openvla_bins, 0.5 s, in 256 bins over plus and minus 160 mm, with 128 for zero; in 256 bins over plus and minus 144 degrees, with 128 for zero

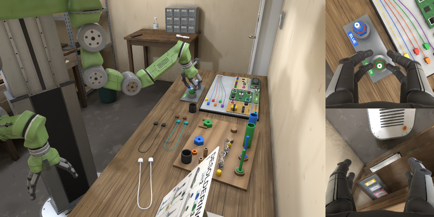R -397 268 807, 3 86 51, 78 -34 53, 126, tips 18 -74 147, 18 74 147, -18 74 147, -18 -74 147. L 179 -131 1280, 34 64 69, 63 39 -67, 30, tips 18 23 147, 18 -23 146, -18 -24 146, -18 23 146. Base. Camera 1427, -3 -86 -51

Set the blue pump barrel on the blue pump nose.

128 128 128 128 128 128 255 128 128 128 128 128 128 128 128 128 128 128 128 139 108 92 128 130 129 85 128 133 128 128 123 128 128 123 128 128 132 128 128 128 128
